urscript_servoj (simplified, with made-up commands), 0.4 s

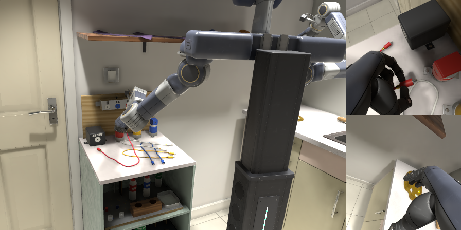R joints 92 101 -42 90 100 -100 7, 374 -438 538, 0 0 -100, 100 0 0, 96, tips 15 -12 123, 21 106 124, 4 106 125, -13 107 122, -28 104 102. L joints 58 48 -71 71 23 -84 120, 545 419 84, 38 -23 -90, 23 -91 34, 1, tips 18 -35 106, 20 -57 108, 6 -45 62, -10 -43 56, -22 -42 51. Torso joints 710. Base. Camera -857 519 640, 92 -24 -31, -23 -97 6
right: servoj([1.6138, 1.7565, -0.7337, 1.5770, 1.7492, -1.7476, 0.1164])
right: rq_move(0)
right: set_thumb([0.015, -0.012, 0.123])
right: set_index([0.021, 0.106, 0.124])
right: set_middle([0.004, 0.106, 0.125])
right: set_ring([-0.013, 0.107, 0.122])
right: set_little([-0.028, 0.104, 0.102])
left: servoj([1.0041, 0.8420, -1.2404, 1.2464, 0.3937, -1.4649, 2.0993])
left: rq_move(253)
left: set_thumb([0.018, -0.035, 0.106])
left: set_index([0.020, -0.057, 0.108])
left: set_middle([0.006, -0.045, 0.062])
left: set_ring([-0.010, -0.043, 0.056])
left: set_little([-0.022, -0.042, 0.051])
set_torso([0.710])
set_base([0.000, 0.000, 0.0000])

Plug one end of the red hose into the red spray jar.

right: servoj([1.6155, 1.7561, -0.7321, 1.5778, 1.7501, -1.7485, 0.1162])
left: servoj([0.9613, 0.8529, -1.2221, 1.1769, 0.3993, -1.4229, 2.0946])
left: rq_move(254)
left: set_thumb([0.019, -0.040, 0.104])
left: set_index([0.020, -0.052, 0.105])
left: set_middle([0.006, -0.045, 0.063])
left: set_little([-0.021, -0.041, 0.051])
set_base([0.000, 0.000, -0.0001])
